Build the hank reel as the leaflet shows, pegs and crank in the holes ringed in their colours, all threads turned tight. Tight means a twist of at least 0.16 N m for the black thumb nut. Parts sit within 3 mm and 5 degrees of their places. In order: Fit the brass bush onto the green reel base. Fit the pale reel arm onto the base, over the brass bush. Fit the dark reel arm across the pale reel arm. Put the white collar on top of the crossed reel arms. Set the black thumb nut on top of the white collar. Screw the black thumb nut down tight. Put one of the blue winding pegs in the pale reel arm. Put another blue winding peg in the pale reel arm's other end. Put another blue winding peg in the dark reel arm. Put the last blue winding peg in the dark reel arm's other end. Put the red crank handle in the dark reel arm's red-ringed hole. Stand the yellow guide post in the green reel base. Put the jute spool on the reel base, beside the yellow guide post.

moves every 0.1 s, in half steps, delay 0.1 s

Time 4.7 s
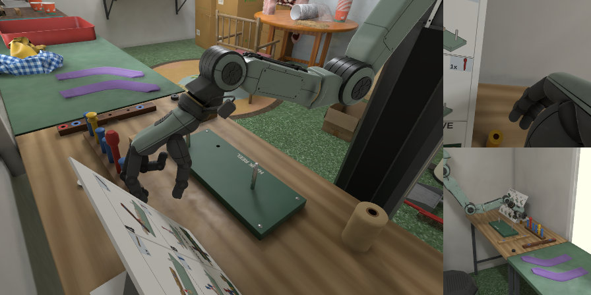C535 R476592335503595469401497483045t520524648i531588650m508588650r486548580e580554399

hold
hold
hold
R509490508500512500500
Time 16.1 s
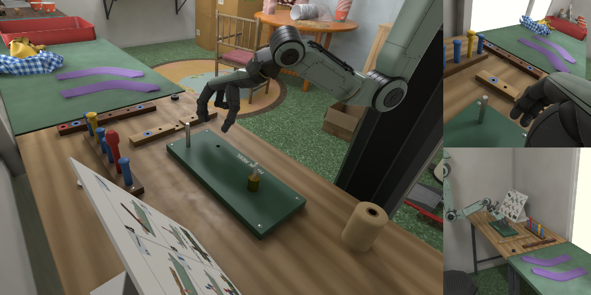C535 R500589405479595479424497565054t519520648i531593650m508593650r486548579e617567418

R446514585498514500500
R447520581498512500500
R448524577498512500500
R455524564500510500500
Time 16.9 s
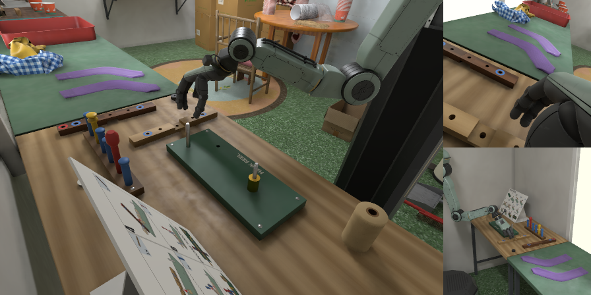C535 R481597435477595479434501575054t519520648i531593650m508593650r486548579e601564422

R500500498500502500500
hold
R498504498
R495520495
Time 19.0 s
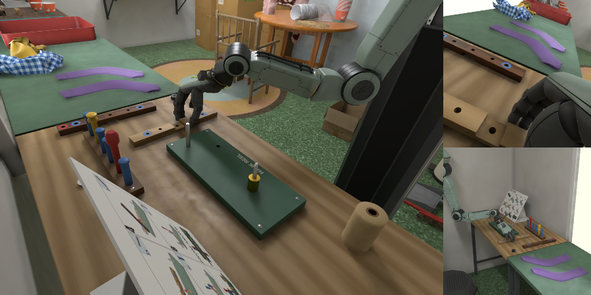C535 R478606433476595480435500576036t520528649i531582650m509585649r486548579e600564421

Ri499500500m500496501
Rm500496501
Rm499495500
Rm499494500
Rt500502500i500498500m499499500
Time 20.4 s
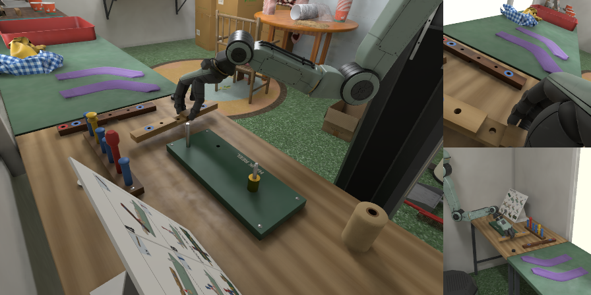C535 R480595431479595478428500569030t520530649i531579650m509579650r486549572e600564421

R538420430500446500500t504536487i498481493m499482492r500501497
R545442419500442500500t504538486i498481493m499481492
R548458412498438498500r500501498
R551474410498438498500r500502499
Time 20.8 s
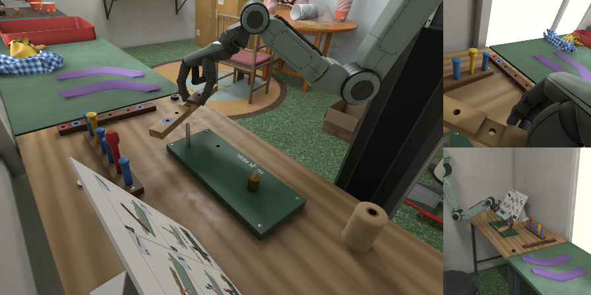C535 R489577414490595472405499532030t519529649i531578650m509578650r486550568e601564421

R549484410498440500500
R551494408498440500500
R552500404498440500500
R554504401496440497500
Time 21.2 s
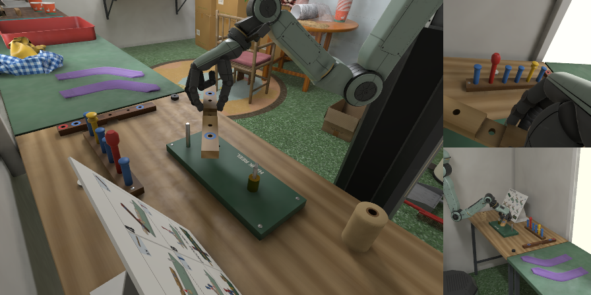C535 R499574397502596471400500493030t519530649i531578650m509578650r486552568e602565420

R557510399496442497500
R555514399498448500500
R554516403498454500500
R545512419498466500500
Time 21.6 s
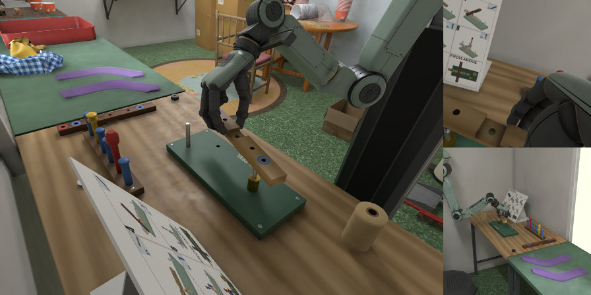C535 R512577375514595474412500452030t519530649i531578650m509578650r486552568e602565417

R534508442498480500500
R518504469498490498500
R506502489
hold
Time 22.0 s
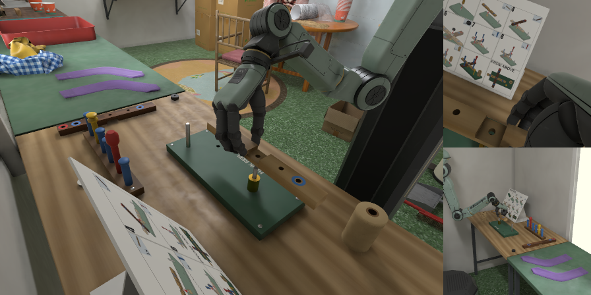C535 R519579362519595477422501437030t519530649i531578650m509578650r486552568e603565415

R500500500498500500500
hold
R500502502496502499500
R498504502494504499500
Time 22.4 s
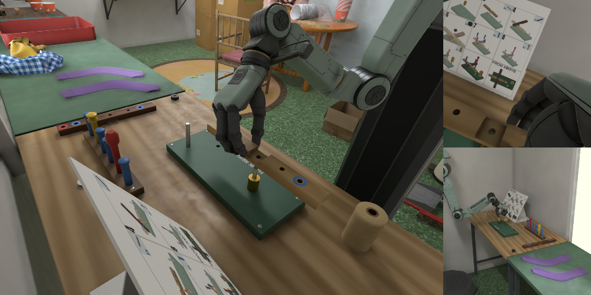C535 R519579362520595476422500437030t519530649i531578650m509578650r486552568e603565415

R498506502
R500508500
R500512500
R500514500
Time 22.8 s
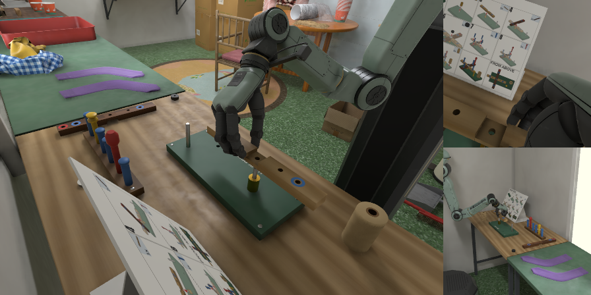C535 R519581362520594474421499438030t519530649i531578650m509578650r486552568e605565416

R500516500
R502520500t505538486i497481493
R500524500
R500526500
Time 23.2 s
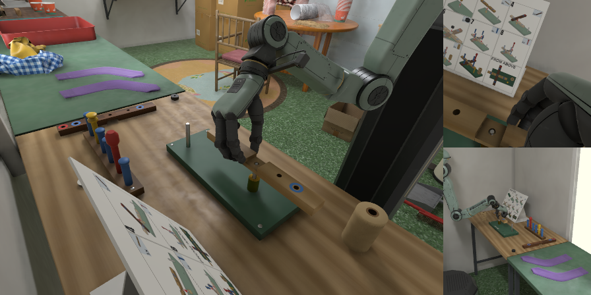C535 R519584362520594474421499438029t519530649i531578650m509578650r486552568e606566416

R500530500
R500530500
R500518500
R500506500
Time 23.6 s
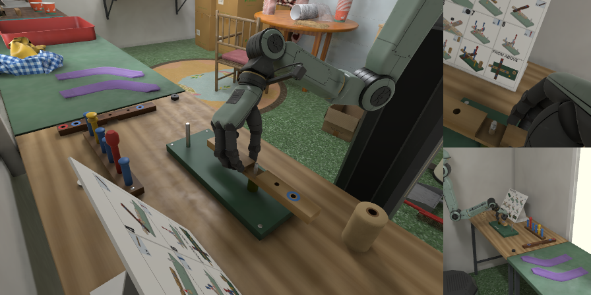C535 R519591362520594474421499438030t520530649i531578650m509578650r486552568e608566416

hold
hold
R500502498t502520495i498490497m499490496
Rt499500500i500499500m500499500
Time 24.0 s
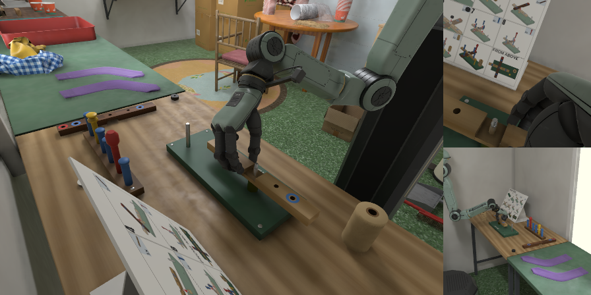C535 R519591362520594474421499438030t520529649i531578650m509578650r486552568e609566416

Rt500499500i500501500m500501500
hold
Rt501501500i500501500m500501500
Rt501500500i500501500m500501500
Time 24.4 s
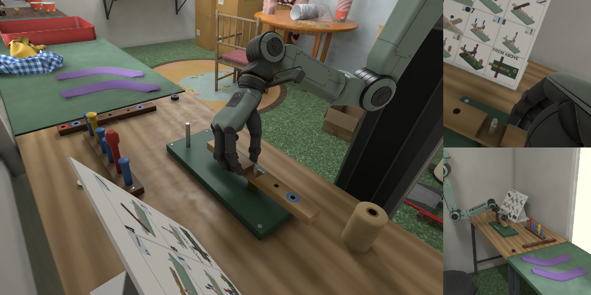C535 R519592362520594474421499438034t519527649i531580650m509580650r486552568e609566416

Rt500497500i500505500m500505500r500500501
Rt500494499i500510499m500509499r500498505
Ri500508500m499508500r500499506
Rt500499500i500504500m499504500r500499506
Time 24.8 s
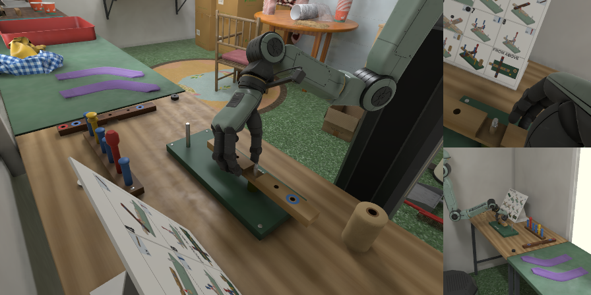C535 R519592362520594474421499438045t520523648i531587650m509587650r486551571e609566416

Rr500499506
Rr500498505
Rt500501500r500498504
hold
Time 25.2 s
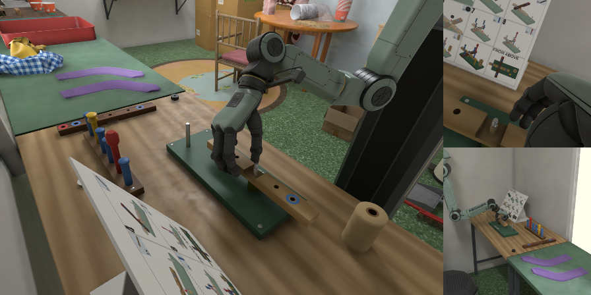C535 R519592362520594474421499438047t520523649i531589650m508589650r486549578e609566416

hold
R497480505t500497500i500504500m500504500
R489460512500498502500
R475448522499494504500t500497500
R461446531498488508500
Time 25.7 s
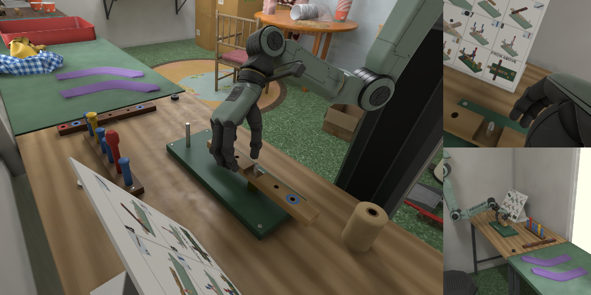C535 R518587363519595473422498438052t520521649i531592650m508592650r486548579e607566416

R441454541498482512500
R429470549497478514500
R424482552498474518500
R427490551500474520500
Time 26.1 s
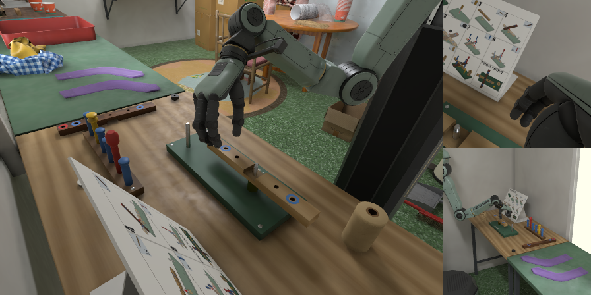C535 R506578372514595474431491428054t520520649i531593650m508593650r486548579e593562418

R432494546502476523500
R438496543502476523500
R441500541504476523500
R441502539504476523500
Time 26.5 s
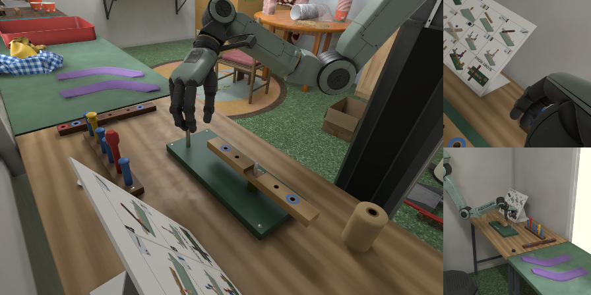C535 R489576384502597476451480415054t520520649i531593650m508593650r486548579e577555423

R439504539504474521500
R439504539504472519500
R444504536505474515500
R453504531505478513500
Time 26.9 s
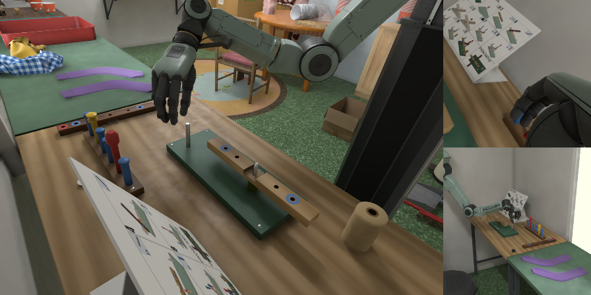C535 R476577392493597478471477407054t520520649i531593650m508593650r486548579e568549426

R472502519504488509500
hold
hold
hold
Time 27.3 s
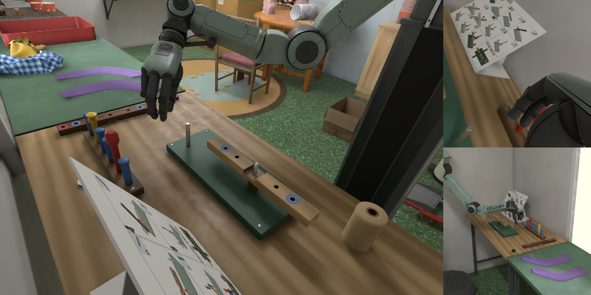C535 R469578396489597480482478404054t520520649i531593650m508593650r486548579e560543428

hold
R498502498
B500500498
R501500496500498500500 B500500497
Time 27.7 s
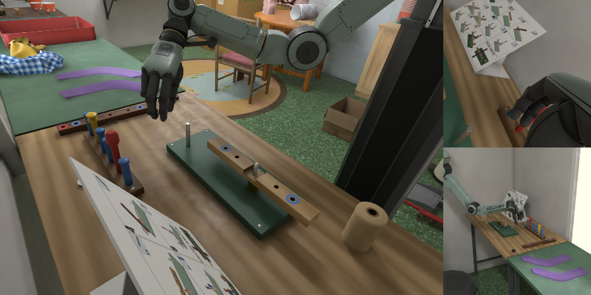C535 R470578396489597480481478404054t520520649i531593650m508593650r486548579e561544428

R503498496 B500500496
R502498492 B500500495
R502500490 B500500493
R502500488500498500500 B500500493
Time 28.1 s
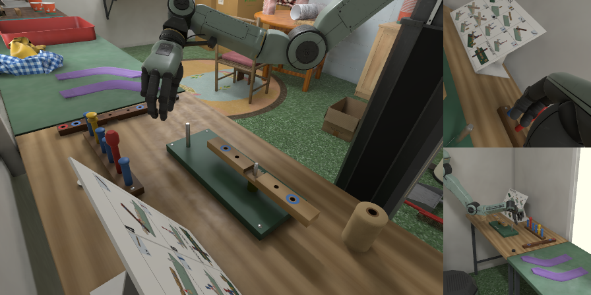C535 R469578397489597480481478404054t520520649i531593650m508593650r486548579e560544428

R503500486 B500500492
R504500482500496500500 B500500491
R504500480500496500500 B500500489
R504500478500496500500 B500500489
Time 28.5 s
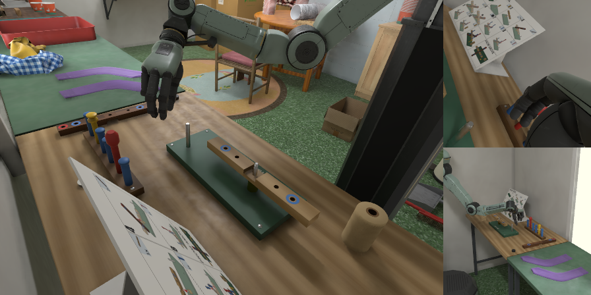C535 R469578398489597480481478404054t520520649i531593650m508593650r486548579e560544429

R505500475500496500500 B500500488
R506500471500496500500 B500500487
R506500471500496500500 B500500486
R506500469500494500500 B500500485
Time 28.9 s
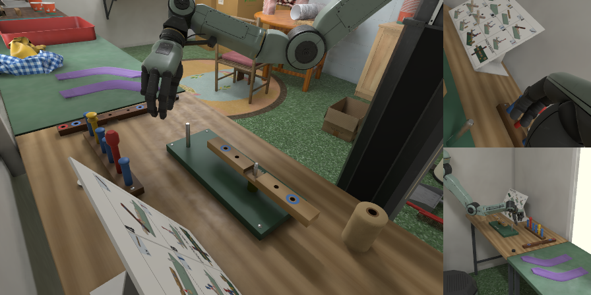C535 R469578399488597480480478404054t520520649i531593650m508593650r486548579e560544430

R507500465500494500500 B500500484
R507500463500494500500 B500500483
R508500461498494500500 B500500482
R508500459498494500500 B500500482
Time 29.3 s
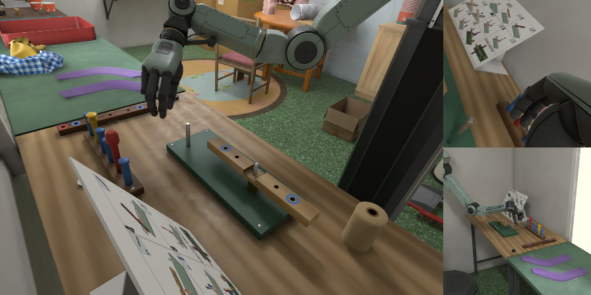C535 R469578400488597481480479404054t520520649i531593650m508593650r486548579e560544431

R509500457500492500500 B500500481
R509500455500492500500 B500500481
R509498455500492500500 B500500480
R509500453500492500500 B500500479
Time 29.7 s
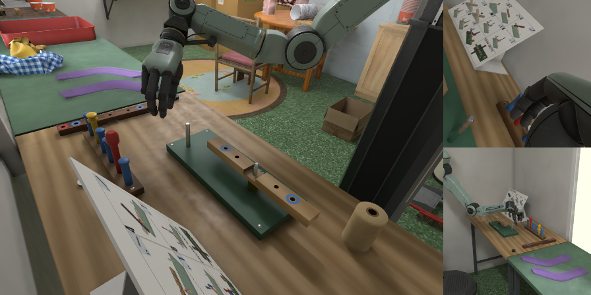C535 R469578400488597480479478405054t520520649i531593650m508593650r486548579e560545431

R510500451500492500500 B500500478
R510500449500492500500 B500500478
R511498447498492500500 B500500478
R511498445498490500500 B500500477
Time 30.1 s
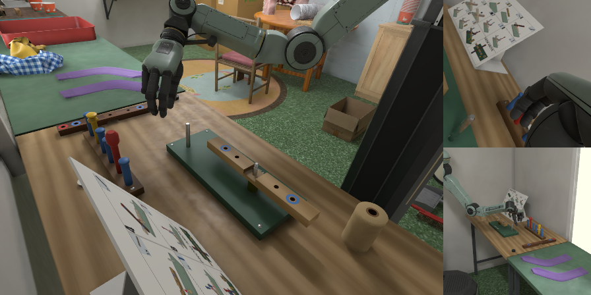C535 R469578401488597481479479405054t520520649i531593650m508593650r486548579e561545433

R509500445500490500500 B500500477
R509500445500492500500 B500500476
R511500443500490500500 B500500476
R512500441500490500500 B500500476
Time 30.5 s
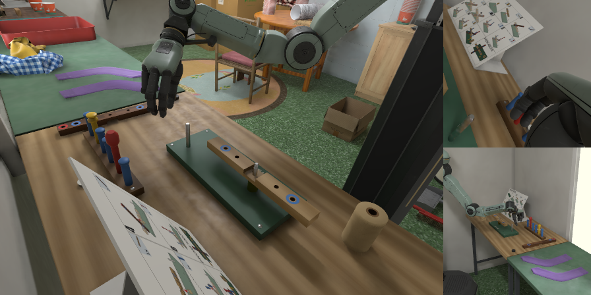C535 R469578401488597481479479405054t520520649i531593650m508593650r486548579e560545433

R512500441498490500500 B500500476
R512500441498490500500 B500500475
R512500441500490500500 B500500475
R512498441500490500500 B500500476
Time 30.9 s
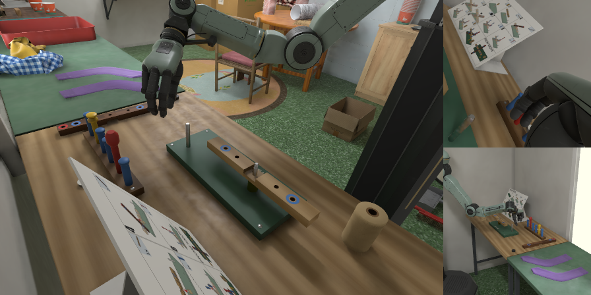C535 R469578401489597480479478405054t520520649i531593650m508593650r486548579e560545434

R512498439500490500500 B500500476
R513500437500490500500 B500500475
R510500439498490502500 B500500475
R510500441498490502500 B500500476
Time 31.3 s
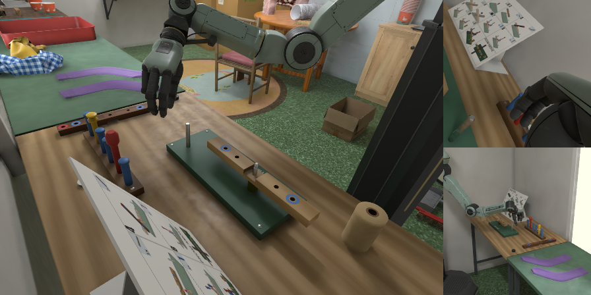C535 R469578401489598481479479405054t520520649i531593650m508593650r486548579e560546435

R512500439500490500500 B500500476
R514500440500490500500 B500500476
R512500441500490500500 B500500476
R511500443500490500500 B500500477
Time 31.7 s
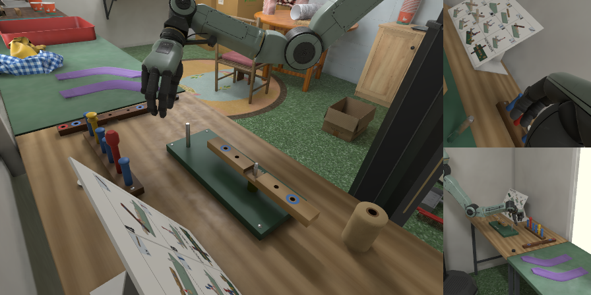C535 R469578400488597481479478405054t520520649i531593650m508593650r486548579e561546435

R511500443498490500500 B500500477
R511500443498490500500 B500500478
R511500443500492500500 B500500478
R511500443500492500500 B500500479
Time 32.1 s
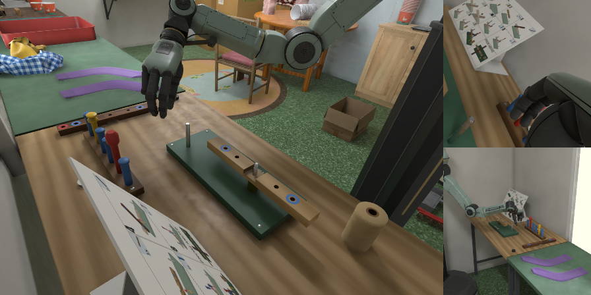C535 R469578400488597480480478405054t520520649i531593650m508593650r486548579e561546436

R511500447500490500500 B500500479
R510498449500490500500 B500500480
R510498449498492500500 B500500480
R510500451498492500500 B500500481
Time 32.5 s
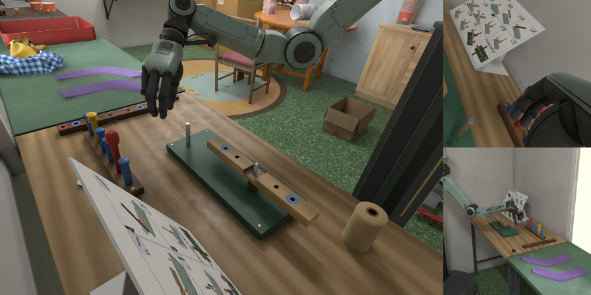C535 R469578399489597481480479404054t520520649i531593650m508593650r486548579e561546436

R509500453500492500500 B500500482
R509500453500492500500 B500500483
R509500455500494500500 B500500484
R509500457500494500500 B500500484
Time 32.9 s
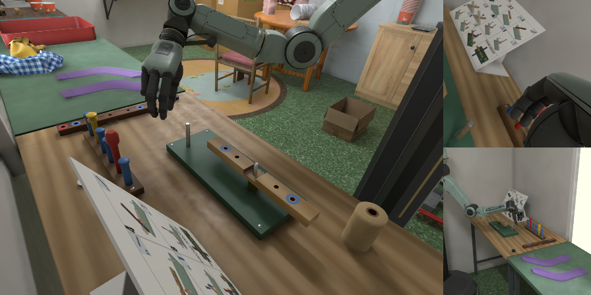C535 R469578398489597480481478404054t520520649i531593650m508593650r486548579e561546437

R508500461500494500500 B500500485
R507500463498494500500 B500500486
R509500463498494500500 B500500487
R509500465500494500500 B500500488
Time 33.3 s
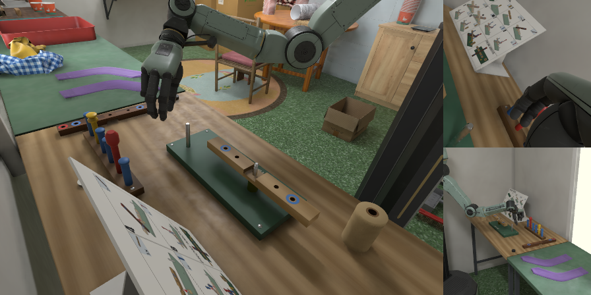C535 R469578397489597480481478404054t520520649i531593650m508593650r486548579e561546437

R506500469500494500500 B500500489
R506498471500494500500 B500500490
R505498473500494500500 B500500491
R505500476 B500500492
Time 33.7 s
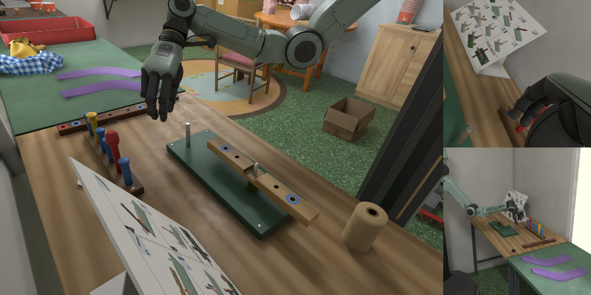C535 R470578396489597480482478404054t520520649i531593650m508593650r486548579e561545437

R504500478500496500500 B500500493
R506500481 B500500494
R504500482500498500500 B500500495
R503500484500498500500 B500500496
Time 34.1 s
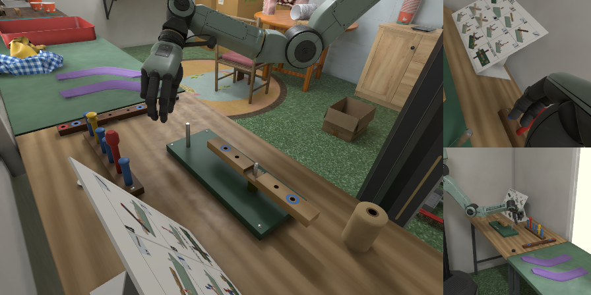C535 R470578394489597480483479404054t520520649i531593650m508593650r486548579e561545436

R502498488
R502500490500498502500 B500500499
R499500506500500500500
R498500522498504500500
